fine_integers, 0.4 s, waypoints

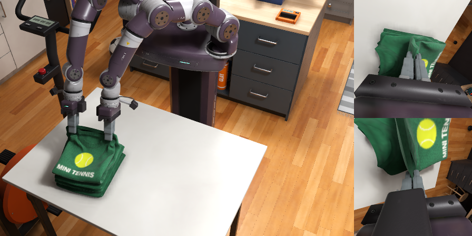R 542 -229 952, 38 5 -92, 91 12 39, 7. L 526 -84 952, 40 7 -92, 91 12 40, 7. Base. Camera 1336 534 1984, -66 -28 -69, -38 93 -1
54228,-22884,95246,18752,21431,4330,676,52578,-8358,95232,18669,21430,4598,708,0,0,0

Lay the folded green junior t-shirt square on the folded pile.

52855,-23064,92976,18829,21555,4020,400,51166,-8590,92989,18787,21641,4291,546,-9,10,-1
